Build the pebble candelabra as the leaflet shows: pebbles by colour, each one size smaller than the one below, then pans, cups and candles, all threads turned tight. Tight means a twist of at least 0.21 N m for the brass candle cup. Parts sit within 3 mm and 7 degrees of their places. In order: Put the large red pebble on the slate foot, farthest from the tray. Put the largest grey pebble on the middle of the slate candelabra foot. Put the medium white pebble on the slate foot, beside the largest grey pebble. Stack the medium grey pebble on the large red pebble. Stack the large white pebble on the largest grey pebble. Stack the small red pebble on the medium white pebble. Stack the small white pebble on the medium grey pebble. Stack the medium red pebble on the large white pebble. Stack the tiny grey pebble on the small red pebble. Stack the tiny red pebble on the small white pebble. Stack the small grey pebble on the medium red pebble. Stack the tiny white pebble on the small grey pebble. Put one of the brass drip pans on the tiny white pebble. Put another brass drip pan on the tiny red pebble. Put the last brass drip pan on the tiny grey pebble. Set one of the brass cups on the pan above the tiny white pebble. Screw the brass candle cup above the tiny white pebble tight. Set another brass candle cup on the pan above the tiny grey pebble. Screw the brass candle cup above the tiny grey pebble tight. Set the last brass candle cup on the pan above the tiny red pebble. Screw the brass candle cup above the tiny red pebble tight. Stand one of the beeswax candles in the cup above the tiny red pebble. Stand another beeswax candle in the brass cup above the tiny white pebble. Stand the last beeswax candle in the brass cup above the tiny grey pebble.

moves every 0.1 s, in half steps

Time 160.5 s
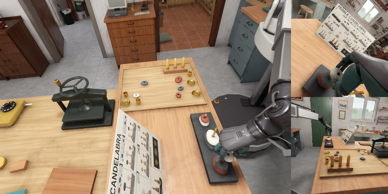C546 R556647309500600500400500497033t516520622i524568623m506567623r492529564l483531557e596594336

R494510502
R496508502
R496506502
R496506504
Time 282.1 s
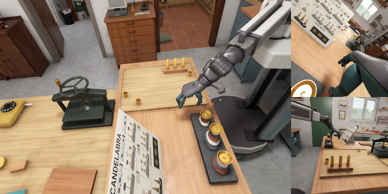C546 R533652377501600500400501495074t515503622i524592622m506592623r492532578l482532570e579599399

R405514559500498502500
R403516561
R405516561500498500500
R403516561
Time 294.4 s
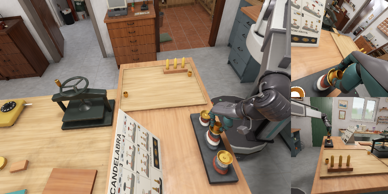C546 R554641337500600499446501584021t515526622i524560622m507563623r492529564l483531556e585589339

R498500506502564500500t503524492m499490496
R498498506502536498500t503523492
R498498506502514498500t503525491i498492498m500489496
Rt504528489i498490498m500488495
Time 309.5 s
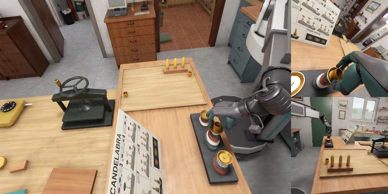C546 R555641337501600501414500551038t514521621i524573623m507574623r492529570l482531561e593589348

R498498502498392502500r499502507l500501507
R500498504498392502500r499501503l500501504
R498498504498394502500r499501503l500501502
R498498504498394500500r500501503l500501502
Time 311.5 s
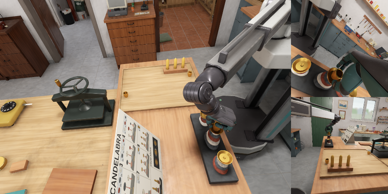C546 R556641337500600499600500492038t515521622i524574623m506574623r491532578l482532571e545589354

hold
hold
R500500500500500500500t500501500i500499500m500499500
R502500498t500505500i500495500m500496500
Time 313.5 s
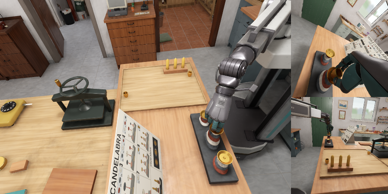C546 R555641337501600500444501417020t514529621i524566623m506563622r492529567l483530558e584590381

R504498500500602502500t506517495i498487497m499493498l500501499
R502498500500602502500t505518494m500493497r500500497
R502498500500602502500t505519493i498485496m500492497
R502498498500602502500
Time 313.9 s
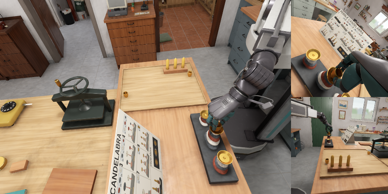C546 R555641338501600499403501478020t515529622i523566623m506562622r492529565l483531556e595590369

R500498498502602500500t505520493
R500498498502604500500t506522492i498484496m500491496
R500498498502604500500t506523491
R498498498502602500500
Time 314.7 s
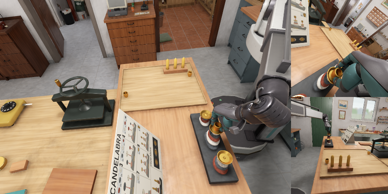C546 R556641337499600499463500593020t514529622i524565623m505562622r492529564l483531556e582590335

R496498500502526500500t506521492
Rt506520493i498485496m500493497
Rt506519493
hold
Rt505514496i498489498m500495498
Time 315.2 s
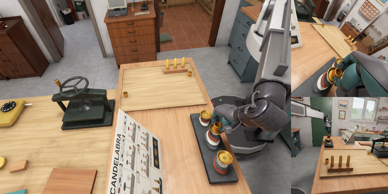C546 R556641337499600500474499597020t514529622i524565623m505562622r492529564l483531556e580590333

R494498502498498498500t502505499i499496500m500498500r500500499
R494498502498496500500t500499500i500501500m500501500r499500500
R496498502500492500500r499500500
R496498500500484500500i500501500m500501500r501500500
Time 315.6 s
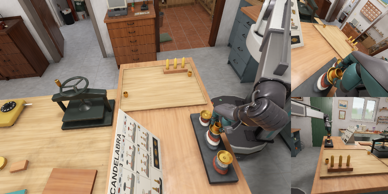C546 R556641337500600500470500595023t514527622i524567623m505564622r492529565l483531556e580590334

R496498502500468500500t501500500i500501500m500501500r501500500
R498498502500450500500t501497500i500505500m500503500
R498500502500424500500t501494500i500508500m501507500r499500503l500499504
R498500502500404502500t501493500i500508500m501509500r499501507l500500504
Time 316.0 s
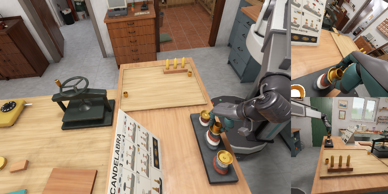C546 R555641337501600500432500573033t515523622i524573624m506570623r492529567l483531559e587590340

R500498504500396502500t500496500i500503499m501506500r499501505l499501509
R500498504500394502500t500499500l500500505
R500498504498392500500r500502507l499501505
R500498502498394500500t500501500l500501502
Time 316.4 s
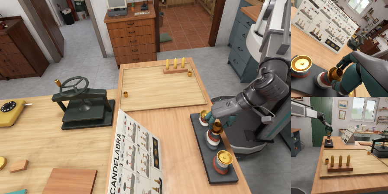C546 R555641337501600501401501514039t515520622i524574623m506574623r492530573l482531565e596590358

R498498504498394502500r500501503l500501502
R498498502498394502500r499500502l500501505
R498498504498392500500
R498498502498392500500r500500501
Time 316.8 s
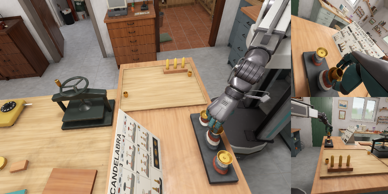C546 R556641337500600502426501432038t515521622i524574623m506574623r491531578l482532570e591590376

R496498502496394500500
R496498502496396498500
R496498502498394498500
R498498500498392498500
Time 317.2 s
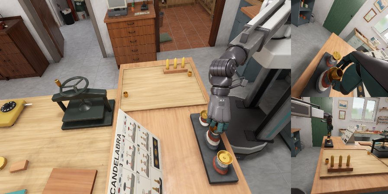C546 R555641337498600501494501400038t515521622i524574623m506574623r492531578l482532570e574590382

R498498500498392496500
R498498500500392496500
R498498502500394498500
R500498500500394498500
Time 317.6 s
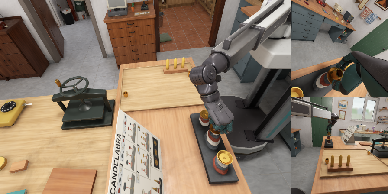C546 R556641337498600500567501425038t515521622i524574623m506574623r492531578l482532570e555590374

R500498500500392496500
R500498500502396496500
R500496502502412498500
R500496502502434498500
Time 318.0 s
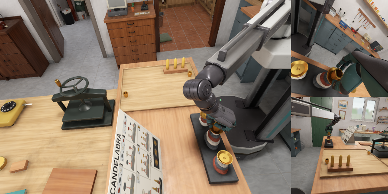C546 R556641336499600499599501484038t515521622i524574623m506574623r492531578l482532570e546590357

R500498502502464498500
hold
hold
hold
Rt500503500i499497500m500497500
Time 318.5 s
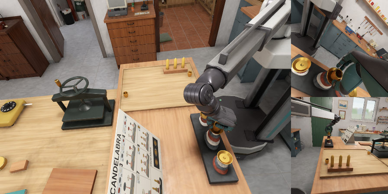C546 R556641336500600500600500494038t515521622i524574623m506574623r492531578l482532570e545590353

Rt500507500i499494500m500494500
Rt500510500i500491500m500491500
Rt500501500i500495500m500501500
Rt501509497i500498499m500498499r500500498l501500499
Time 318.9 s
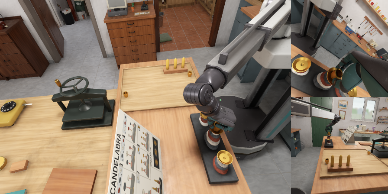C546 R556641336500600500600500494027t515526622i524566623m506569623r492531578l482532570e545590353

R498500502500498500500t503522491i499493498m500492496r500499496l501499496
Rt503527489i498491497m499488495r500499496
Rt504528488i498489497m499490496r500499496l502499496
Rt504530486i498486496m499489496r500499496l502500496
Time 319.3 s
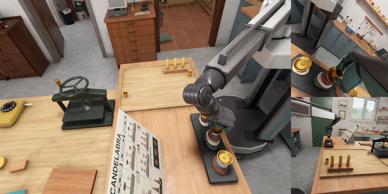C546 R555641336500600500600500495021t515529621i523566622m505564621r492530574l483531565e545590352

R502496502t505533484i498484495m500488495r500499496l501500496
R502496502500510500500r500499496l501499496
R502498502500524500500t505535482i498481494m500485494r500499496l500499496
R502498504500548500500r500499496l500500496
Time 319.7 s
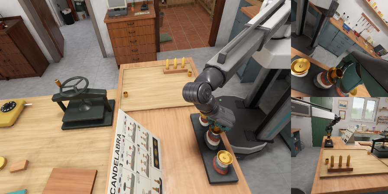C546 R555641336500600500598500483019t514530621i523565622m506563621r492529569l483530560e545590354

R500498504498576500500r500499496
R500498504498594500500t507536482r500500496l500500498
R500498502498602500500
R500498502498604500500
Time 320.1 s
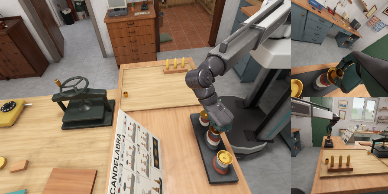C546 R555641337500600500566501425019t513530621i524565622m505563621r492528566l483531557e551590370

R500498502498604500500t508534483i498483495m500487494r500500497
R500498502498604500500t507532485i498484496m500488495
R502498502498602500500t507530486i498485496m500489495
R502498502498602502500t507529487i497486496m500490496
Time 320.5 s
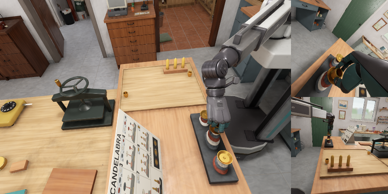C546 R555642337501600501496501400019t512530621i524565622m506563621r492528564l483531556e568590381

R502498502498602502500t508527488i497487496m500491496
R502498502498602502500t507525490i497488497m500491497
R502498502500604500500t507524491i498488497m500491497
R502498502500602500500t507527489i498486496m500490496
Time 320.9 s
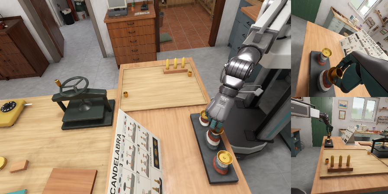C546 R555642337501600500429501429020t514530621i524566623m506564622r492528564l483531556e586590380

R502498500500602502500i498485496m500489495
R500498500500602502500
R500498498500602502500t506526489
R500498498500604502500
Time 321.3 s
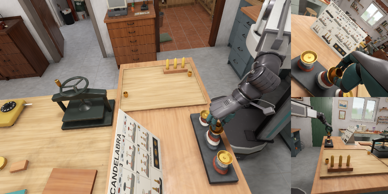C546 R556642337501600499400501496020t514530621i524566623m506564622r492528564l483531556e595590367

R500498498502604502500
R498498500502604500500
R498498500500602500500
R498498500500602500500
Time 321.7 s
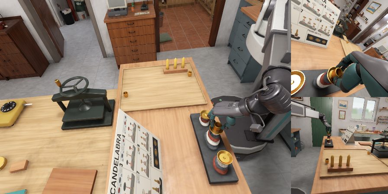C546 R556642337499600499424500565020t514530621i524566623m506564621r492528564l483531556e593590347

R496498500502602498500
R496498500502590498500
R496498500502566498500
R496498502500538498500t507526489
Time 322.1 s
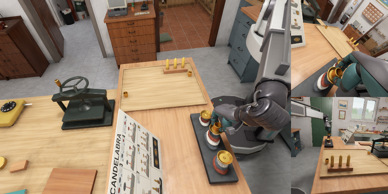C546 R556642337499600500468500595020t514530621i524566623m506564621r492528564l483531556e581590334

R496498502500516500500
hold
hold
R496498502500498500500t505520492i498488497m499492497
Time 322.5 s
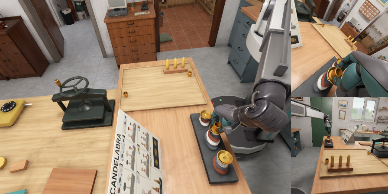C546 R556642337499600500474500597020t515530621i524566623m506564621r492528564l483531556e580590333

R496498504500496500500t502507498i499496499m500497499r500500499
R496498504498492500500t500499500i500501500m500501500r500500501
R496498502498486500500r499500500
R496498502500468500500i500501500m500501500r500500499
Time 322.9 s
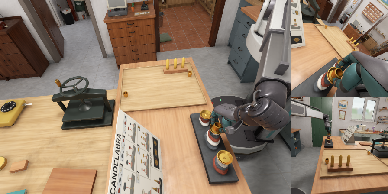C546 R556641337500600500468500595024t514528622i524568623m506565622r492528565l483531557e581590334

R498500502500448500500t500500499i500501500m500501500r500500499
R500500504500426500500t500498500i500503500m501503500
R500498504500406500500t500492500i500507500m501508500r500500503l500500502
R498498504500396502500t500492500m500508500l500500505
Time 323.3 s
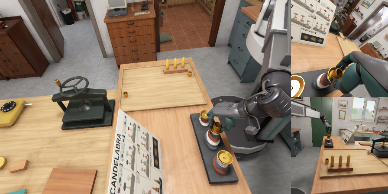C546 R556641337501600500419500559034t515523622i524573623m507571622r492528566l483530558e591590344

R498498502498394502500t501495500i500503500m500505501r499502509l500501510
R498498502498392502500t500499500m500501501l500501506
R500498502498394502500t500501500r500501505l500501504
R500498504498394500500r500501503l500501502
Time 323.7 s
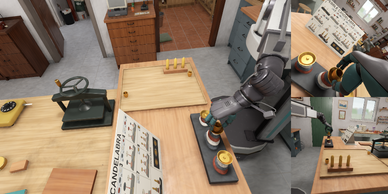C546 R556642337500600501401500485039t515520621i524574623m507574623r492530575l483531565e596590364

R498498504498394500500r500501503l500501502
R496498504498394502500l500501505
R498498502498394500500r500501502
R498498502498394500500
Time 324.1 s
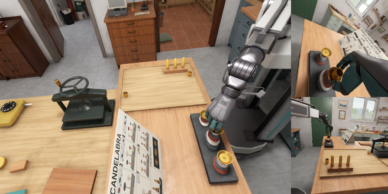C546 R556642337500600502440501420038t515521621i524574623m507574623r492531578l482532569e587590379

R496498502496394498500
R496498502496394498500
R498498500498394498500
R498498500498392498500
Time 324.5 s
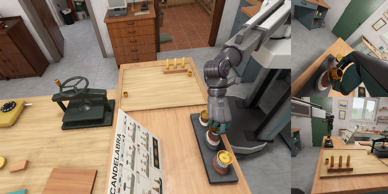C546 R556642337498600501515501401038t515521621i524574623m507574623r492532579l482532570e569590382

R498498500500394496500
R498498502500394496500
R500498500500392498500
R500498500500392498500
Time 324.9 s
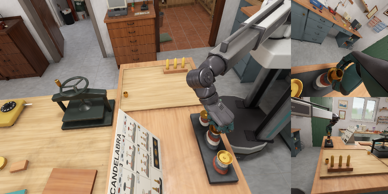C546 R556642337498600499580501440038t515521621i524574623m507574623r492532579l482532570e552590370

R500498500502396498500
R498498502502414496500
R500498502502436496500
R500498502502464498500
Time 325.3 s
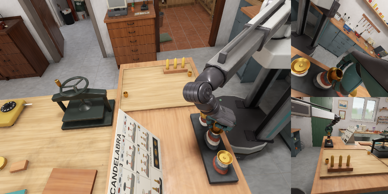C546 R556642336500600499600500492038t515521621i524574623m507574623r492532579l482532570e545590355

hold
hold
hold
Rt500503500i500497500m500497500
Rt500506500i500494500m500493500
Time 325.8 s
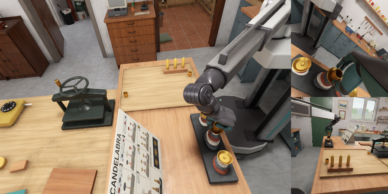C546 R556641337500600500600500494035t515522621i524572623m507572623r492532579l482532570e545590353

R500500502t500509500i500491500m500490500
Rt500510501i500490500m500489500
Rt500498500i500495500m500495500
Rt500501500m500499500
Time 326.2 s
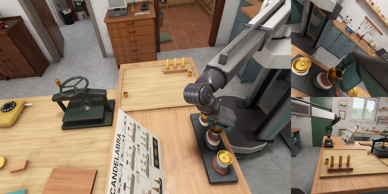C546 R556641337500600500600500494024t515525623i524565623m507563623r492532579l482532570e545590353

Rt502516494i499493498m499493496r500499497l500500499
Rt504532487i498486496m499486493r500499496l501499497
Rt505540480i497481494m499481491r500499496l501499496
Ri497481494r500499496l501499496
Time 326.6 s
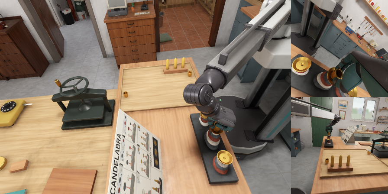C546 R556642336500600500600500494020t515528622i524563623m508562622r492531575l483531566e545590353

Ri496480494r500499496l501499496
Rm497481491r500499496l501500496
R500498502500508500500r500499496l501500496
R500498502500522500500t506536482i497482494m497482491r500499496l501500496
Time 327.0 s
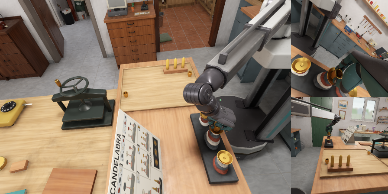C546 R556642337500600500600500490020t514528622i523563623m507562622r492529571l484531561e545590353

R498498502500548500500t505532486i498484495m498485493r500499496l500500497
R498498502500578500500t504529488i498486496m499487494r500499496l500500497
R498498502500596500500t503527489i498486496m501488495r500499496
R498498502498602500500r500500496
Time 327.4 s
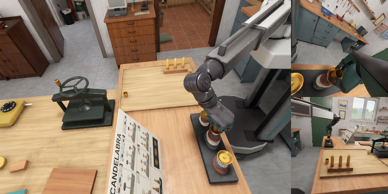C546 R556642336500600501584501445020t515528622i524563623m505562622r492528567l483531557e549590366

R498498504498604500500i498487496
R500498504498604500500t504527489
R500498504498604502500t505531487i497485496m499485493r500501498
R500498504498604502500t506533485i497483495m498483492
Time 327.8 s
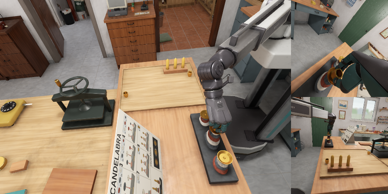C546 R555642337500600500513500401020t514528622i524563623m507563623r492529565l483531557e564590380

R500498504498602502500t506534484
R500498504500604502500r499500498
R500498504500604502500t506533485
R500498504500602502500
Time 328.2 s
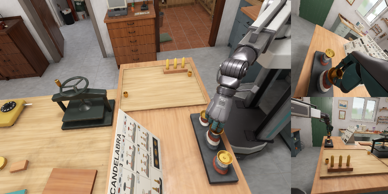C546 R555642337501600500441500419019t514529622i524564623m504562623r492529564l483531557e582590381

R502498504500602502500t505531486
R502498502500602502500
R502498502500604500500t504529487m501484492
R500498502500604500500t504528488i497483495m501485493
